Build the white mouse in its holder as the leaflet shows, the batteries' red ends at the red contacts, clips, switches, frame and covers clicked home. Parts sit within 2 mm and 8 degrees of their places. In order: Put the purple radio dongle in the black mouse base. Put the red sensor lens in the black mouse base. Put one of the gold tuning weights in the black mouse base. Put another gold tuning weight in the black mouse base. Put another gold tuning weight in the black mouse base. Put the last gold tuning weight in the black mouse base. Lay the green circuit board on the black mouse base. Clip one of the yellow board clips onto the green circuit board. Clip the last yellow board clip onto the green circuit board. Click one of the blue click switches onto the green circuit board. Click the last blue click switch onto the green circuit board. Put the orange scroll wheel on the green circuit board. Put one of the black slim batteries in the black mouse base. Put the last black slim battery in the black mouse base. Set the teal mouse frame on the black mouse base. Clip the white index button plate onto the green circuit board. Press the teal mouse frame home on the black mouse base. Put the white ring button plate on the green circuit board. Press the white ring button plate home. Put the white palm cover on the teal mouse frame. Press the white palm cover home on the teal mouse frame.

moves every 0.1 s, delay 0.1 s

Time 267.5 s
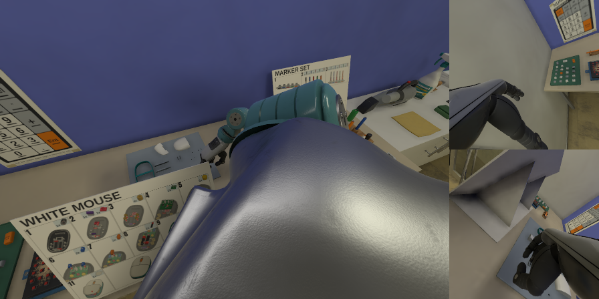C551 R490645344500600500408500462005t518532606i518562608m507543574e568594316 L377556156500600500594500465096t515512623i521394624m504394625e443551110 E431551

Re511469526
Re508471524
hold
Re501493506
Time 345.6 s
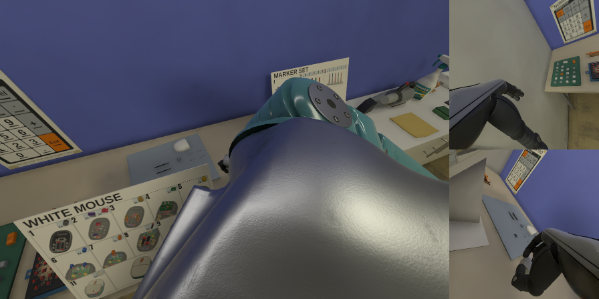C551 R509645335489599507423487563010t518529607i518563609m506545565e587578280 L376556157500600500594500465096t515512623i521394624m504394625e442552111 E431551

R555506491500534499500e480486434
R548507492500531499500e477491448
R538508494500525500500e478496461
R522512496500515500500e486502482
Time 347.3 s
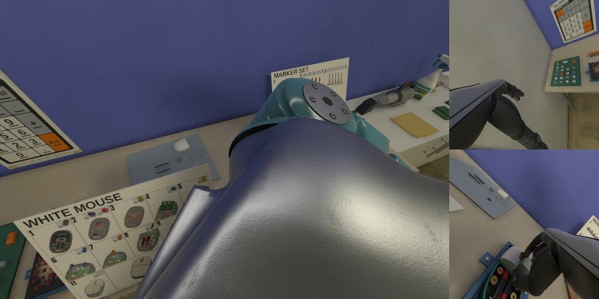C551 R535652332495599512464487592010t518529607i518563609m506544567e579572250 L376556157500600500594500465096t515512623i521394624m504394625e442552111 E431551

R500505500e503500504
R501505500e502500503
R500505500e501501502
hold
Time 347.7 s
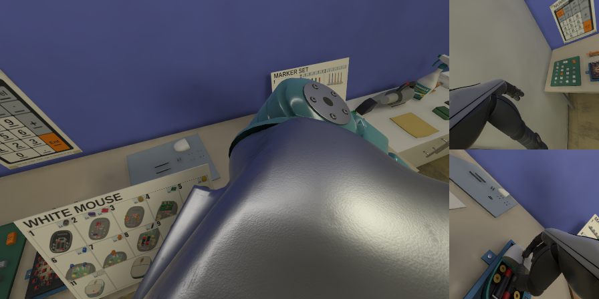C551 R535655332495599512464487592010t518529607i518563608m506544567e580573252 L376556157500600500594500465096t515512623i521394624m504394625e442552111 E431551

hold
hold
Rt499501499i500498499
Rt500499500i500499500
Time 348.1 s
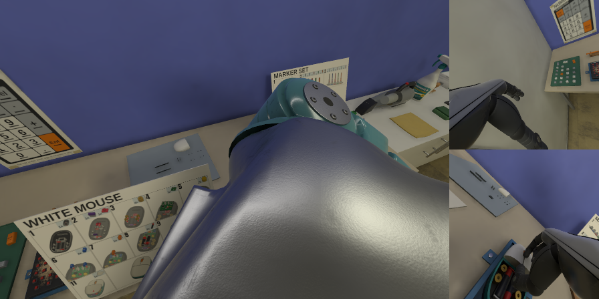C551 R535656332495599512464487592010t518529607i518563608m506544567e580573252 L376557157500600500594500465096t515512623i521394624m504394625e442552111 E431551

Ri500501500
Rt500498500i500502500
Rt500497500i500503500
Ri500503500
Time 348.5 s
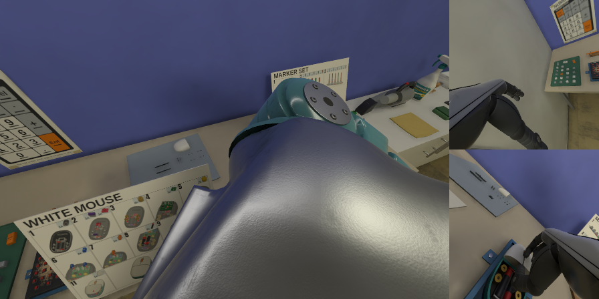C551 R535656332495599512464487592011t518528607i518564608m506544567e580573252 L376556157500600500594500465096t515512623i521394624m504394625e442552111 E431551

Rt499500500i500503500m500500504
Rm500500505
Rm500500505
hold
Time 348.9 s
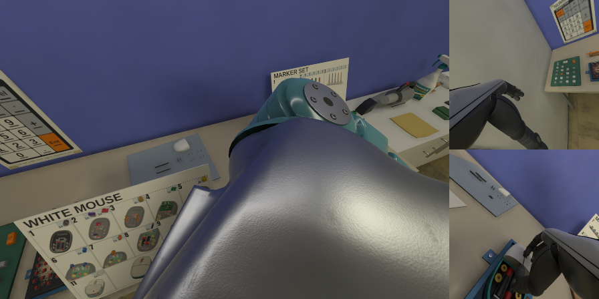C551 R535656332495599512464487592014t517526607i518567608m506543570e580573252 L376556157500600500594500465096t515512623i521394624m504394625e442552111 E431551

hold
hold
R505497501e500498498
R509494503501500500500m500500501e500496496
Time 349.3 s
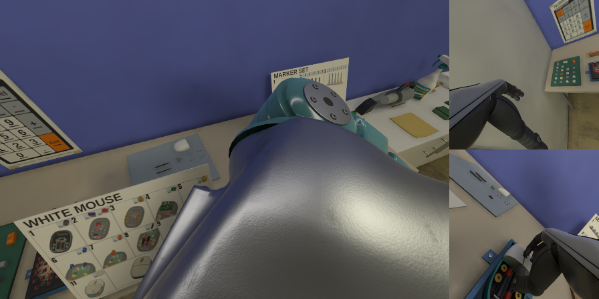C551 R535656332495599512464487592014t517527607i518568608m506544573e580573252 L376556157500600500594500465096t515512623i521394624m504394625e442552111 E431551

R510498503e501497499
R509504502m500500501
R505506501
R502504500
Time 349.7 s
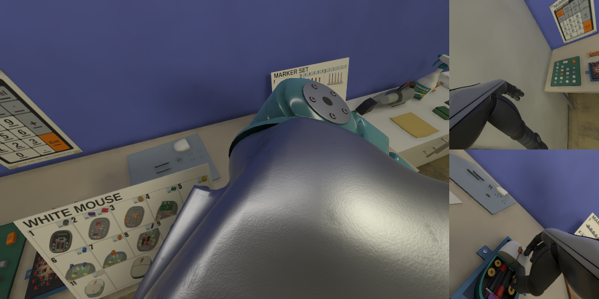C551 R539655333495599513464486592014t517527607i518568608m506543574e580571252 L376556157500600500594500465096t515512623i521394624m504394625e442552111 E431551

R501504499i499500500
R501505499e502500503
hold
Ri500500501
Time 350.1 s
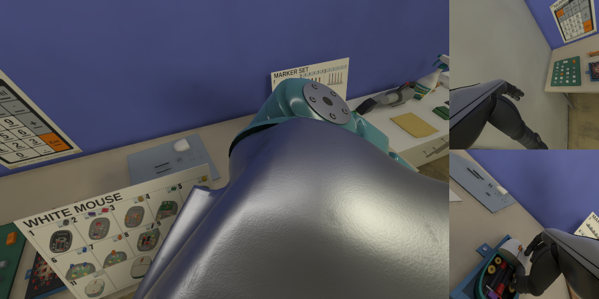C551 R540656333494599513464486592014t517527607i517567607m506543574e581572252 L376556157500600500594500465096t515512623i521394624m504394625e442552111 E431551

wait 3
R501505499
R501506499i499500502
R501506498
hold
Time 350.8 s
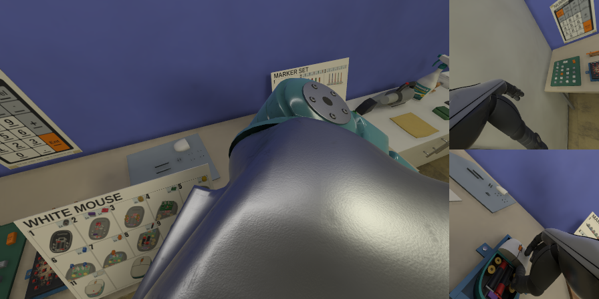C551 R539656333494599514464485592014t517527607i517567606m506543574e581572253 L376556157500600500594500465096t515512623i521394624m504394625e442552111 E431551

R501506498499500499500i499500503
hold
Ri499501504
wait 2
R501504499i499501504
R501501499
R501497500e497501497
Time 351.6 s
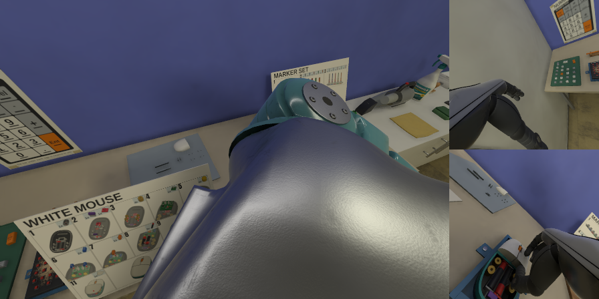C551 R539656333494599514464485592013t517527607i517567607m506543574e581572253 L376556157500600500594500465096t515512623i521394624m504394625e442552111 E431551

R500494500e494501492
R499495500i499501501e495501493
Ri500500498
Ri500499497
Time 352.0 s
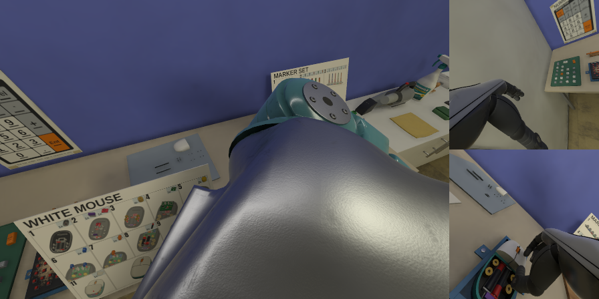C551 R539654333495599513464486592014t517527607i517568611m506543574e579572250 L376556157500600500594500465096t515512623i521394624m504394625e442552111 E431551

hold
R500498500t500498500i500501499
R498491500t500496500i500504500e498498495
R496485499e494498490
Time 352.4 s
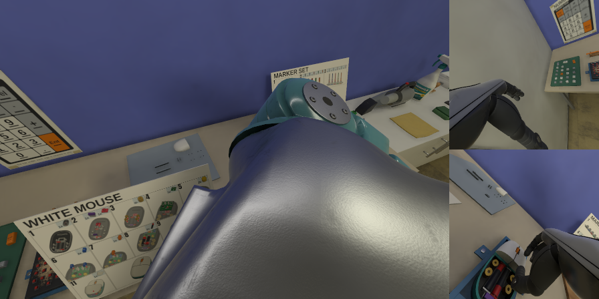C551 R539653333495599513464486592015t517526607i517568608m506543574e579572250 L376556157500600500594500465096t515512623i521394624m504394625e442552111 E431551

R492484497500501500500e490500487
R488486496500502500500e491501490
R491492498
hold
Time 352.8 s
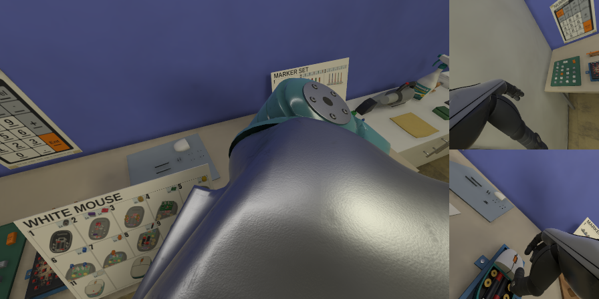C551 R536647332495599513465486593019t517523607i517571608m506543574e576571246 L376556157500600500594500465096t515512623i521394624m504394625e442552111 E431551

R500500500
hold
hold
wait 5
R503505502500497500500t499495500i499505500
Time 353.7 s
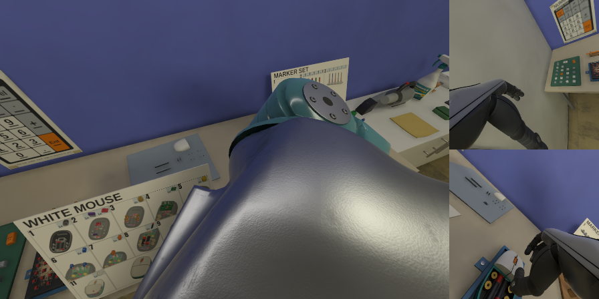C551 R535647332495599513465486593020t517523607i517571608m506543574e576571245 L376556157500600500594500465096t515512623i521394624m504394625e442552111 E431551

R506510505499494499500t498493500i499506499e510500512
R508512506499492499500e509502514
R508511506499492500500t500497500e509502516
R506511504499495500500i500501500e509500514
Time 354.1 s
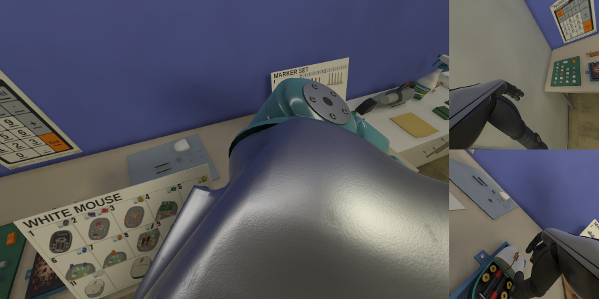C551 R538651333495599511457487589029t515517607i516577607m506543574e579571249 L376556157500600500594500465096t515512623i521394624m504394625e442552111 E431551

R503511502500497500500
R501511501
R500511500
hold
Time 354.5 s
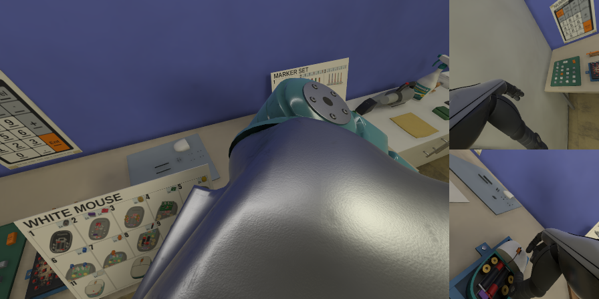C551 R539656335494599511453487587029t516516607i516577607m506543574e582572254 L376557157500600500594500465096t515512623i521394624m504394625e442552111 E431551

R500502500
hold
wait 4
R499500502e503499503
R499500503e503500505
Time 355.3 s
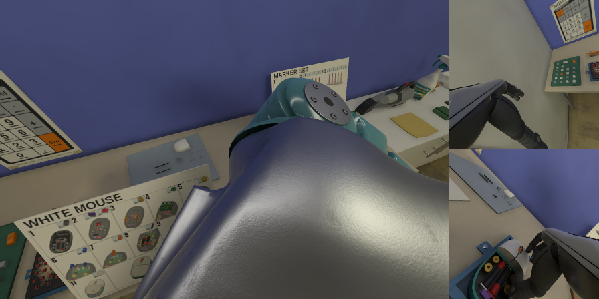C551 R539657335494599511453487588029t516516607i516577607m506543574e581573255 L376557157500600500594500465096t515512623i521394624m504394625e442552111 E431551

R499500504e503500505
R499500503e503500505
R499500502e502500505
R499500501e502499503
